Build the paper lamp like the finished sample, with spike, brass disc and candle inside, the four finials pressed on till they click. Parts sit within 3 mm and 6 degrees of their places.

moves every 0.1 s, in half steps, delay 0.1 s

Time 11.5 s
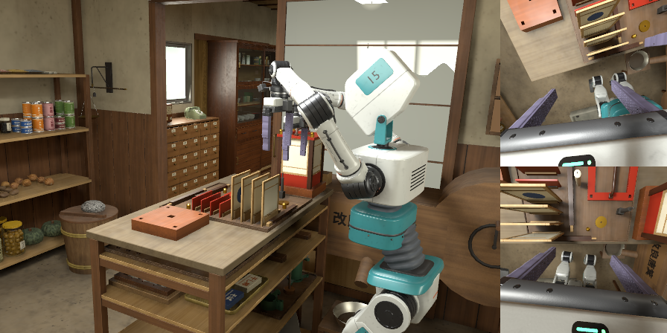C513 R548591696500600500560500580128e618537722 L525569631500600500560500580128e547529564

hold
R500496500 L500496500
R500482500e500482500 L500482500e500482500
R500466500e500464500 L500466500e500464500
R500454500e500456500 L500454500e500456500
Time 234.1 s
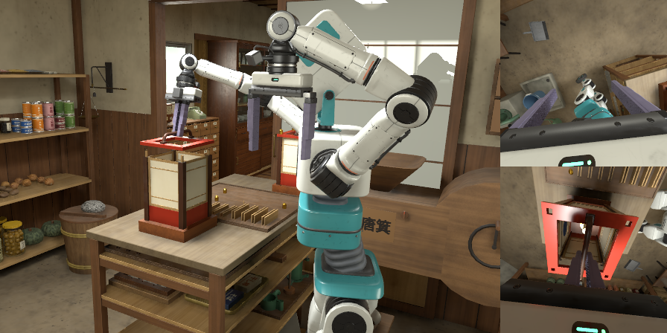C513 R435565642487597478587500451011e514523669 L516547487500600500422500562128e580514470

R502510500
hold
hold
hold
hold
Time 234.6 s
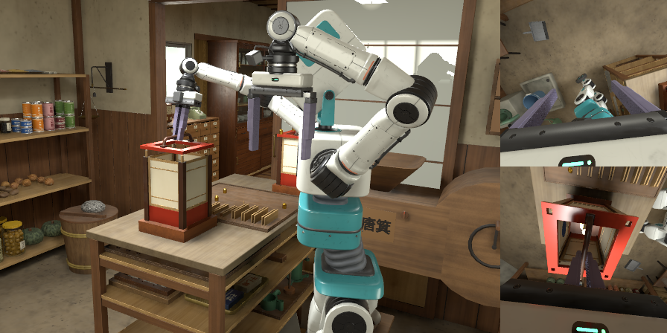C513 R435566642487597477587500451011e514524670 L516547487500600500422500562128e580514470

hold
R500500500
R500504502
R500508502
R500510502
R500510500
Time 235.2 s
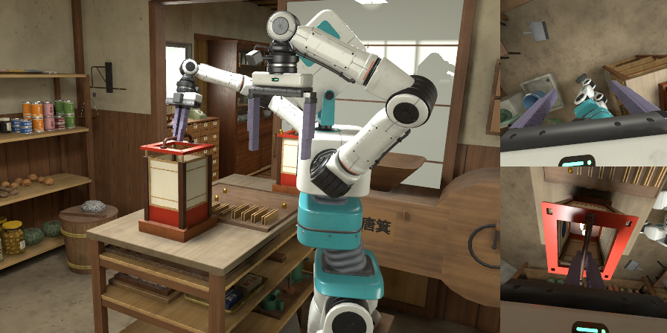C513 R435568642487597477587500451011e514524671 L516547487500600500422500562128e580514470

R500510500
R500510500e504496500
R500508500e504496500
R500508500
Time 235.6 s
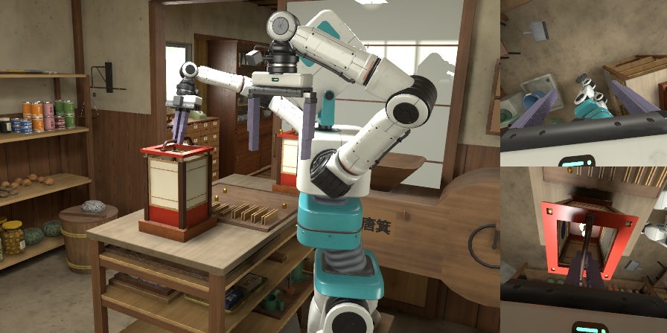C513 R435570642487597477587500451011e515524672 L516547487500600500422500562128e580515470

R500510500
R500510500
R500508500
R502508500
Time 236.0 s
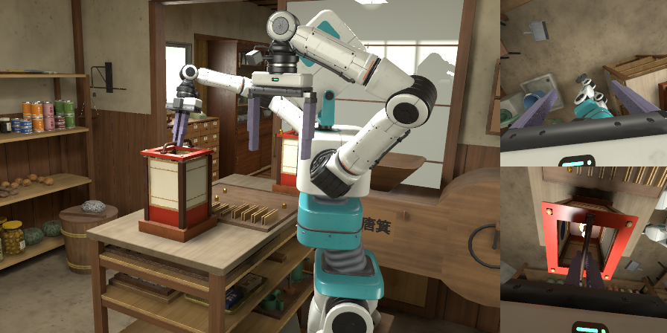C513 R435572642487597477587500451011e515524673 L516547487500600500422500562128e580514470

R502510500
hold
hold
hold
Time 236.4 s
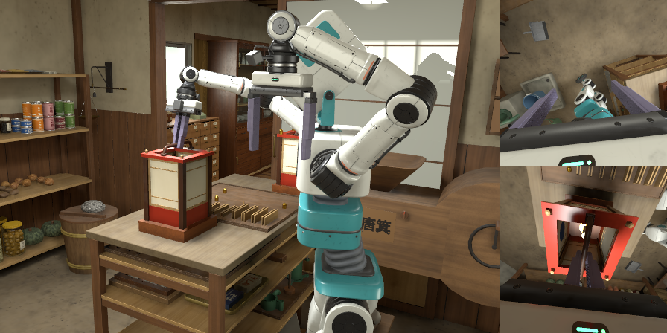C513 R435573642487597477587500451011e515525674 L516547487500600500422500562128e580514470

R500500500500500500515
hold
hold
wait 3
R500496500
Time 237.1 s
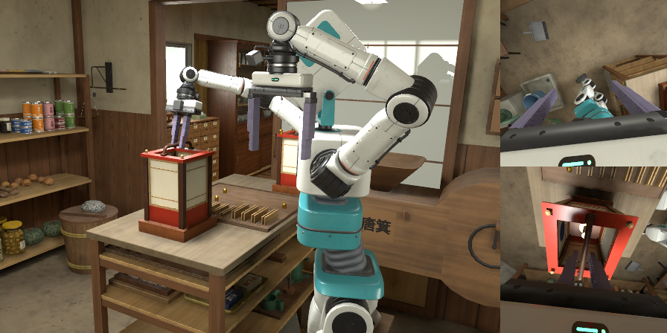C513 R435573642487597477587500451026e515525674 L516547487500600500422500562128e580514470

R500474500
R500448500
R500426498
R500416502
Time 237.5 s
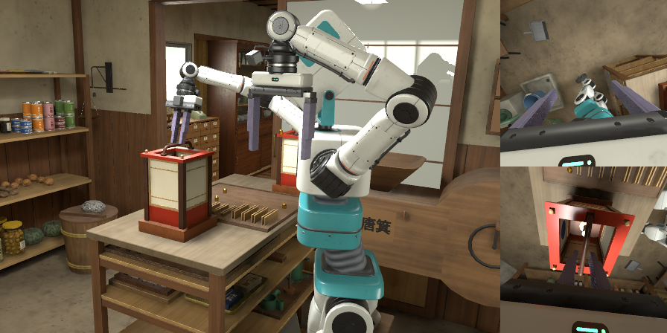C513 R435566642487597477587500451026e514523669 L516547487500600500422500562128e580514470

R508432521504496502500
R515460545508490503500
R521498570510482503500e523490532
R527534588512478503500
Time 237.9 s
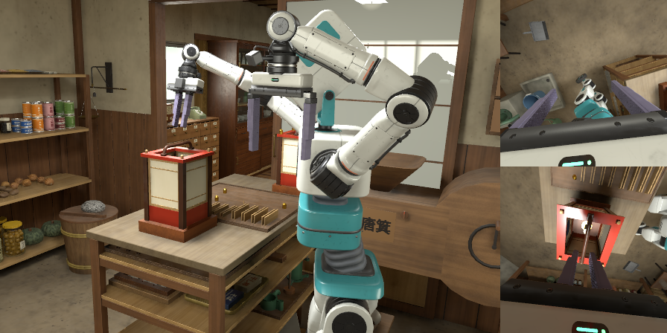C513 R437553649487597480590504456026e515521667 L516547486500600500422500562128e580514470

R530554593515478505500
R530560591515478505500
R529560587515478505500
R527564586514480503500e543518562
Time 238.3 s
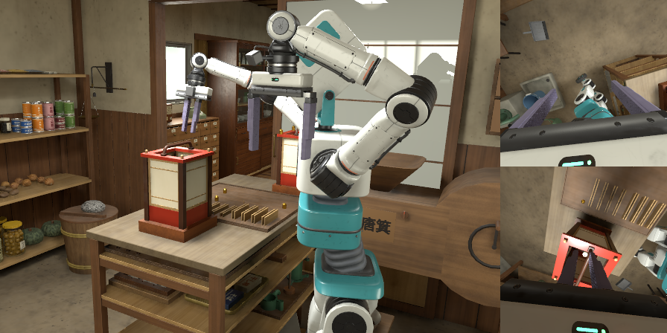C513 R443565669486598488596510473026e525523685 L516547487500600500422500562128e580514470

R527566586512480501500e540520552
R527566586512480501506
R527566586514480503500e534542555
R527566586514478501500
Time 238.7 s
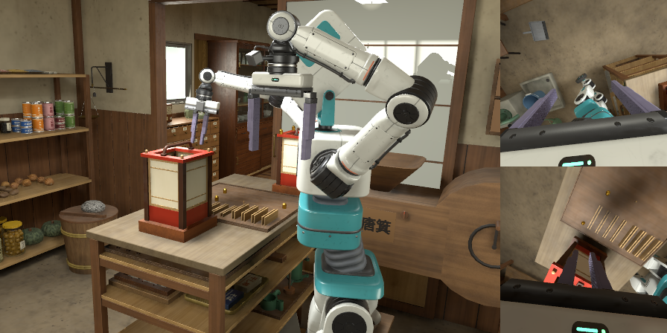C513 R449580687486599496598514489026e533530697 L516547487500600500422500562128e580515470

R527566584514478501500
R527566584514480501500
R529566583514480499500e532544537
R527566584514480499500
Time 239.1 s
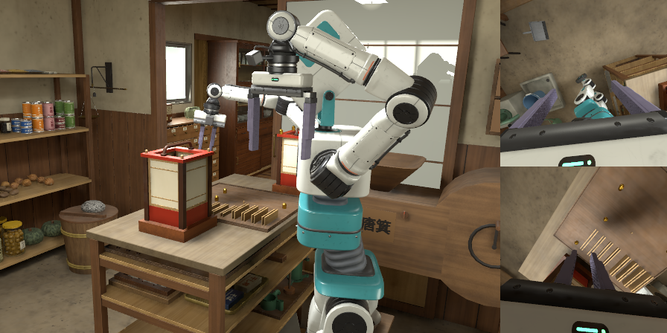C513 R455594706485599504599515507032e541539706 L516547487500600500422500562128e580515470

R527566584514480499500
R527566584514480499500
R527566584514480499500
R527566584514480499500
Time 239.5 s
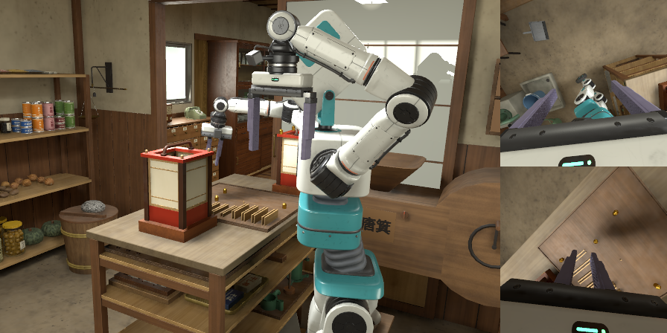C513 R461609725485598512596512524032e547547712 L516547487500600500422500562128e580514470

R527566586514480499500
R527566584514480497500
R526564580514482497500
R524560576514482497500
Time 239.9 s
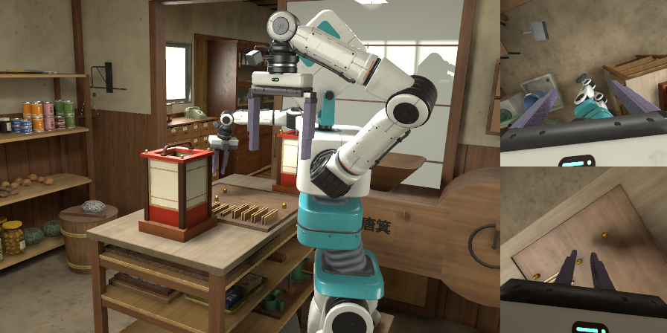C513 R467624743485597519592507539032e551554714 L516547487500600500422500562128e580515470

R523552568512484497500
R518544556510486499500e509530507
R515534545508490499500e507526505
R512526535506492499500e502510502
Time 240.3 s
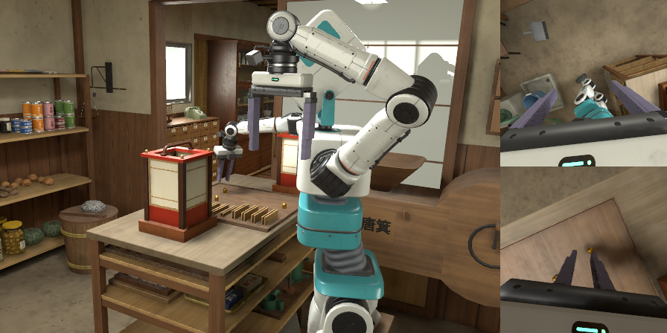C513 R472635757484596525587502550032e553560715 L516546487500600500422500562128e580514470

R504512518
R501502506
hold
hold
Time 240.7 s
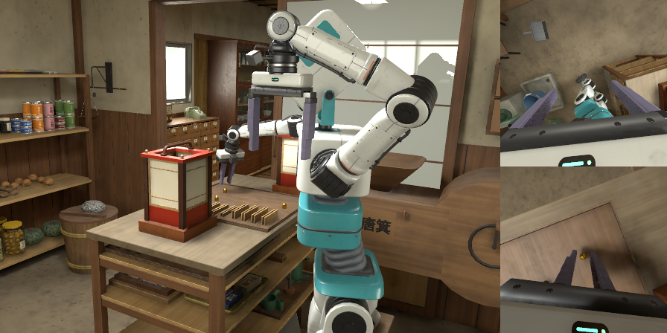C513 R473637760483595526585501552032e553560716 L516547487500600500422500562128e580514470

R500518500
R500534500
R500540500
R500536500
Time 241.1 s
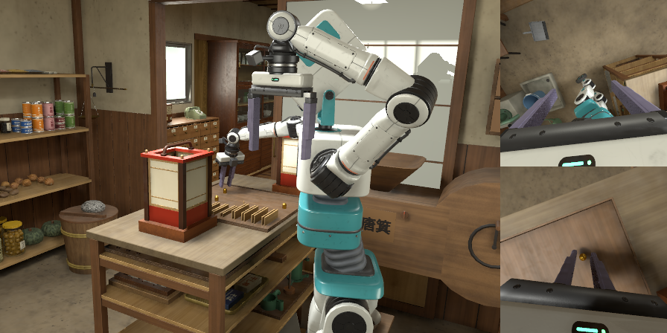C513 R473643761483595526585501552032e552562715 L516547487500600500422500562128e580514470

R500528500
R500522500500500500468
hold
R500504500
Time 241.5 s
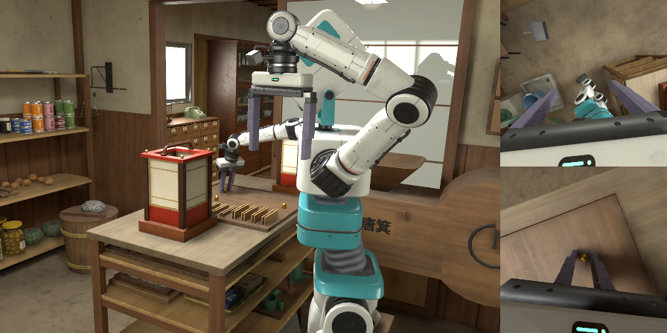C513 R473648761483595526585500552022e551563715 L516547487500600500422500562128e580514470

hold
R500496498
R500480498
R497460494
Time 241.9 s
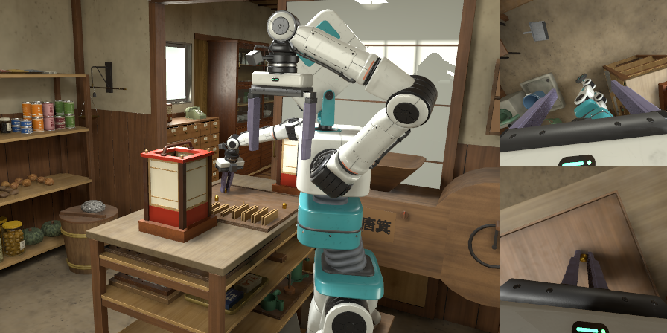C513 R473646760483595526585501552017e551563715 L516547487500600500422500562128e580514470

R487442475500496498500
R475428452500492498500
R465420433500488498500
R460416420500486500500e487464493
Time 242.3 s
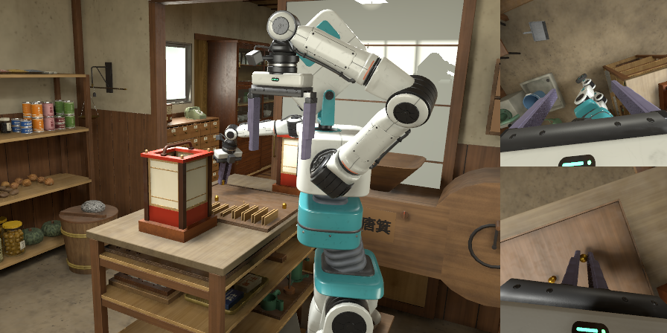C513 R468631751483595525582500557017e552559715 L516547487500600500422500562128e580514470

R455416412500486500500
R454418408498486498500
R452420408498486498500
R452422408500484500500
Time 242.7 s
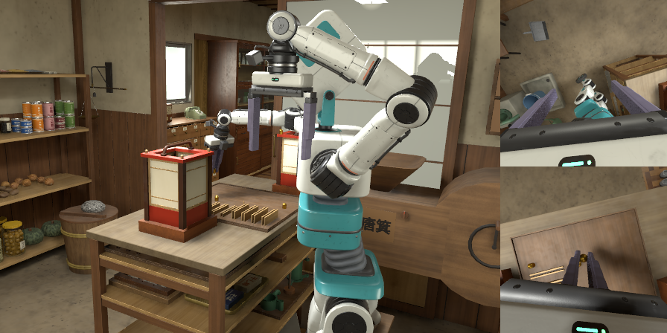C513 R458613731480595523576500565017e546551712 L516547487500600500422500562128e580514470

R452422406500484500500
R452422406498486500500e454456467
R452422406498486500500
R452424406500484500500
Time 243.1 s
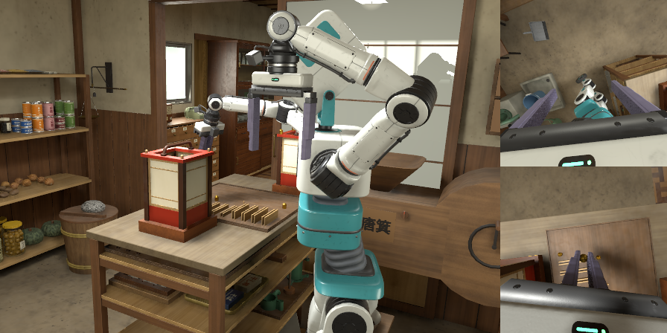C513 R447596711478595520568500574017e536542705 L516547487500600500422500562128e580515470

R452424406500484500500
R452424406500484500500
R454428408500486502500e452458441
R455434412500486502500e455462436
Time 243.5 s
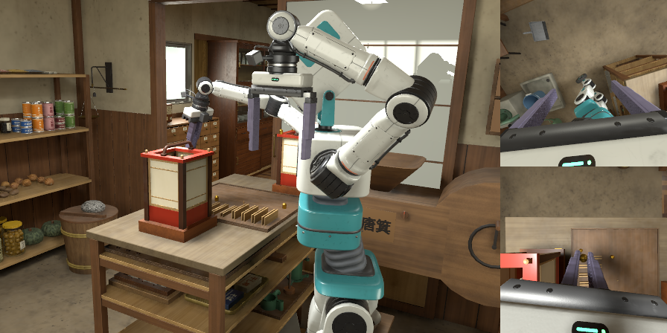C513 R437579690476595518559500581017e525534693 L516547487500600500422500562128e580514470

R460444422500486502500e457470438
R463454429500488500500
R468470439500490502500
R475488448500492502500
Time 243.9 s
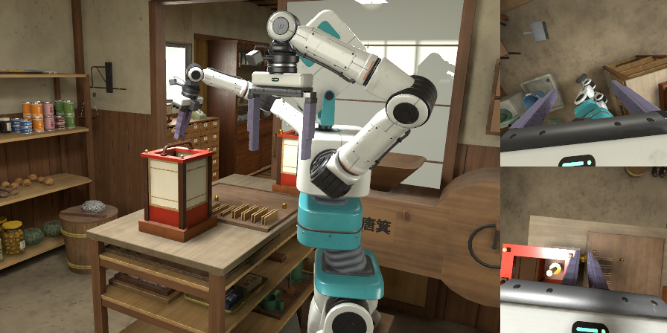C513 R429569674474595515551500586017e516529680 L516547487500600500422500562128e580514470

R485506471
R493520491500498500500
R498518498
R500506500
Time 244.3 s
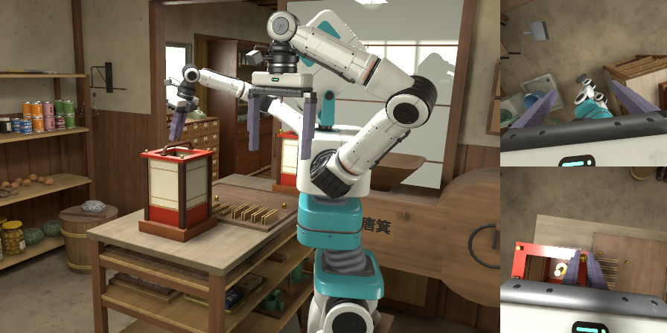C513 R427572670473595515549500587017e514530678 L516547487500600500422500562128e580515470

hold
hold
R500500502
R498502502
R498504502500500498500
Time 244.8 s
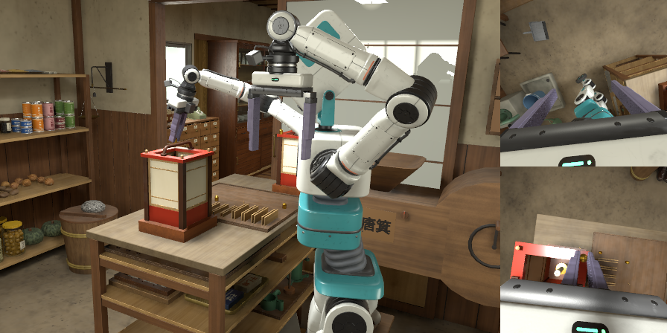C513 R427572670473595515549500587017e514530678 L516547487500600500422500562128e580515470

R500508502
R500510500
R500510500
R500510500
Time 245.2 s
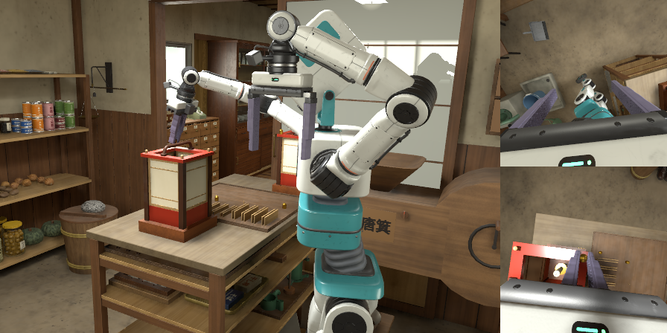C513 R427574670474595515549500587017e514531679 L516547487500600500422500562128e580515470

R500510500
R500508500
hold
hold
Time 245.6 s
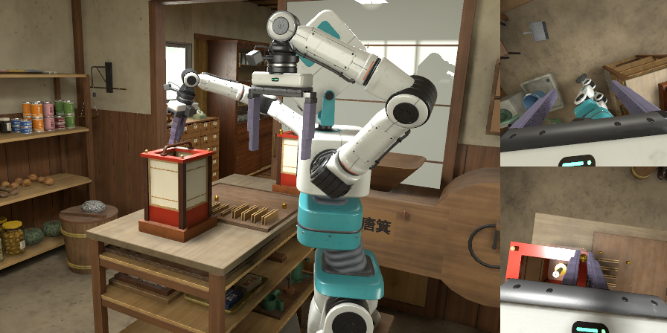C513 R427575670474595515549500587017e514532679 L516547487500600500422500562128e580515470

R500500500500500500510
hold
hold
hold
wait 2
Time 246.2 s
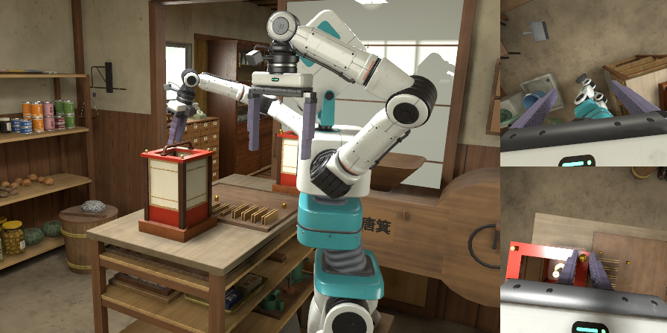C513 R427575670474595515549500587027e514532679 L516547487500600500422500562128e580515470

R500498500
R502490498
R504478496
R506476495
R504480498
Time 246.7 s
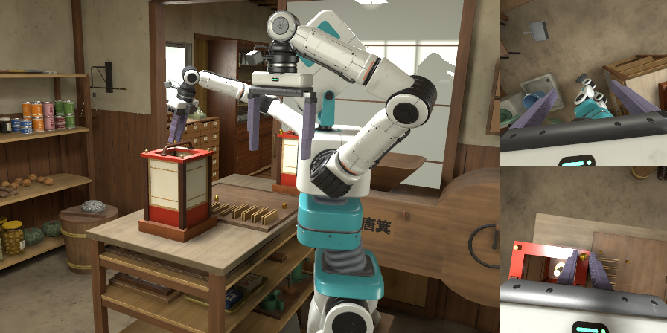C513 R427572670474595515549500587027e514530678 L516547487500600500422500562128e580515470

R502490500
hold
R500500500
R500500500500500500473
hold
R500500500
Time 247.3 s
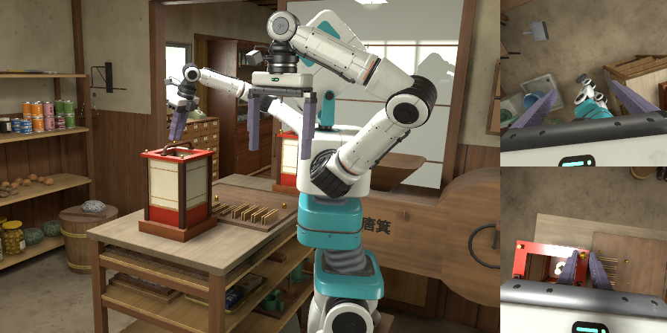C513 R428570670474595515549500587027e514530678 L516547487500600500422500562128e580515470

hold
hold
hold
hold
R500508500
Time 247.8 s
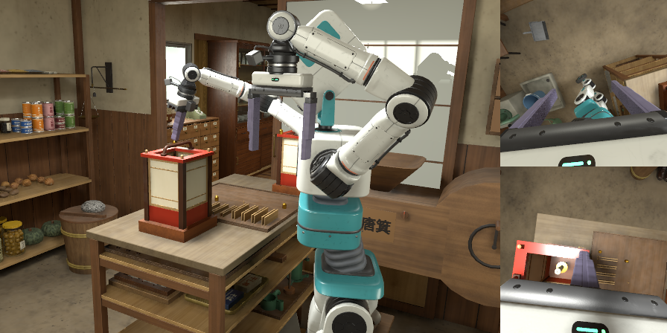C513 R428570670474595515549500587000e514530678 L516547487500600500422500562128e580515470

R500516500
R500522500e505502508
R500532502
R500538502
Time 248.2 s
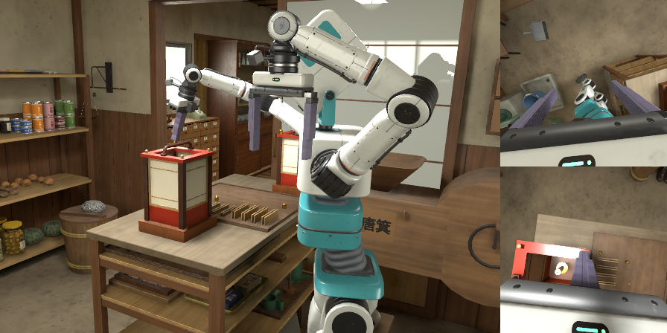C513 R428571669472595515549500587000e515529679 L517547486500600500422500562128e580514470

R498544504
R498546504
hold
hold
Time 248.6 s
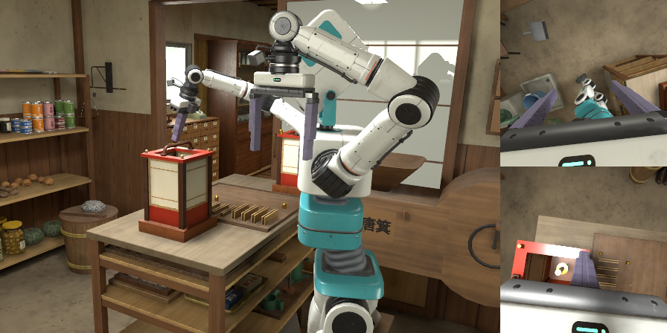C513 R428571669470594516549501587000e516530680 L517547486500600501422499562128e580515470

R496518504
R499492506
R501472508
R509462513
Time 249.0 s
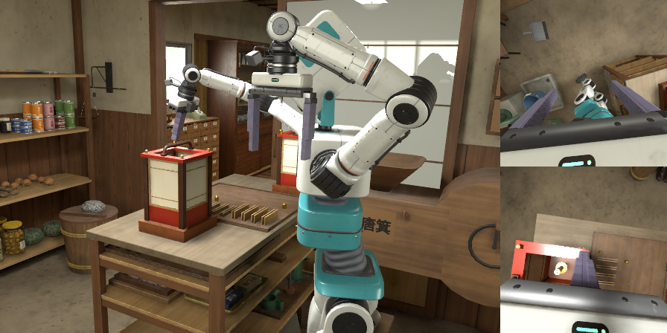C513 R428569671474595515549500587000e515529678 L516547487500600500422500562128e580515470

R525492532
R534532555e541508562
R537558567500500500500
R541566566
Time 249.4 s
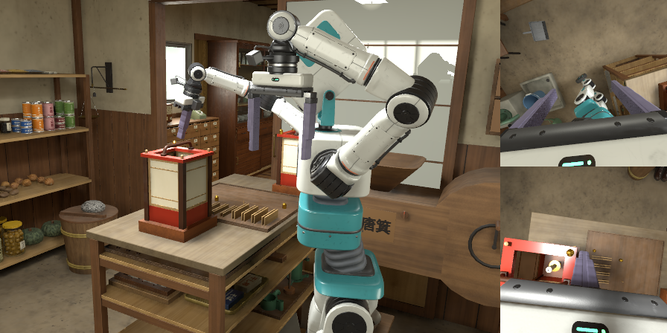C513 R434573681473595515549500587000e522530688 L516546487500600500422500562128e580514470

R543572562
R540572560
R539574562
R539574562500498500532e551536547
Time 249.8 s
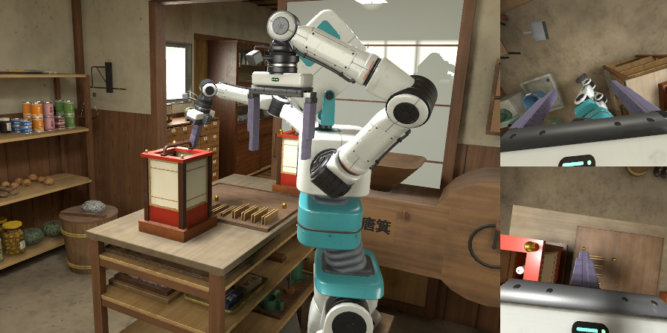C513 R443589694473595515549500587000e533539702 L516546487500600500422500562128e580514470

R539574562e550534541
R538572560
R538574560
R538576560
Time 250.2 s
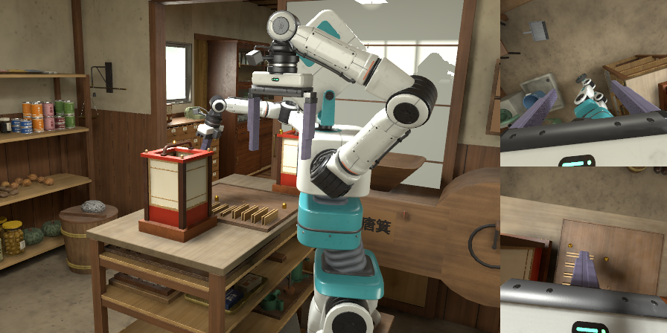C513 R452605708473595515548500588017e544548710 L516547487500600500422500562128e580514470

R538576560
R536574559
R534574555
R531572549
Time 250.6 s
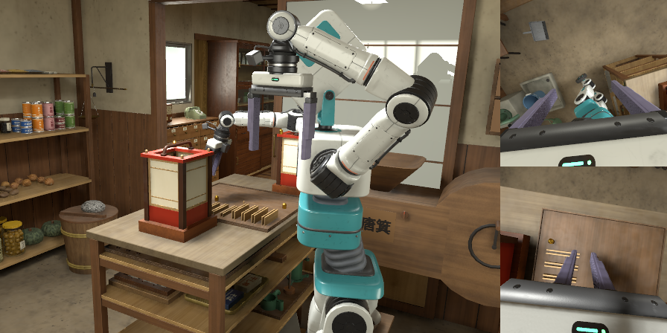C513 R460622721473595515548500588032e553556715 L516546487500600500422500562128e580514470

R526564540e525518507
R519556530e517510504
R512546521
R509538513
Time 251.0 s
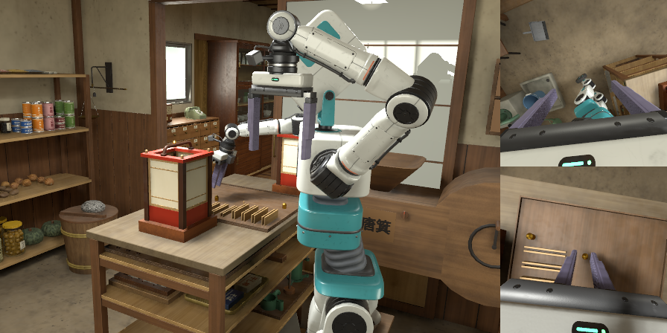C513 R464634728473595515548500588032e557560716 L516546487500600500422500562128e580514470

R505522506
hold
hold
hold
R498516498
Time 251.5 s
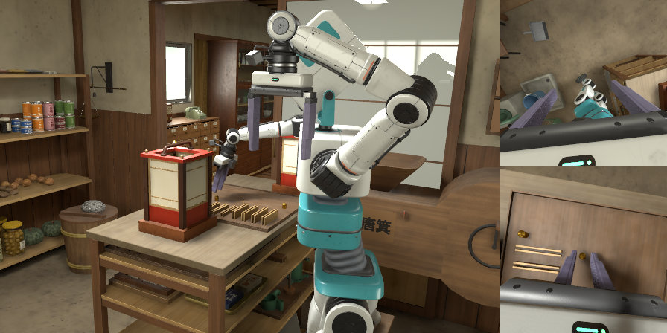C513 R465637728473595515548500588032e557560716 L516547487500600500422500562128e580514470

R498532498
R500540500
R500536502
R500530500
